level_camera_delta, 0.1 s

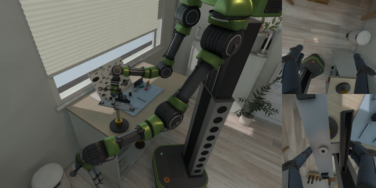R -157 786 920, 10 99 -3, 28 0 96, 81, tips 0 -50 145, 12 48 146, -12 48 146. L -243 783 405, -9 100 -4, -84 -6 54, 126, tips 0 75 145, 12 -74 147, -12 -74 147. Base. Camera 1803, 1 60 80, 100 -1 0

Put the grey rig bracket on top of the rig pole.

R500507500500500500485t500536494i500469496m500471496 L500500500500500500500 B500500500
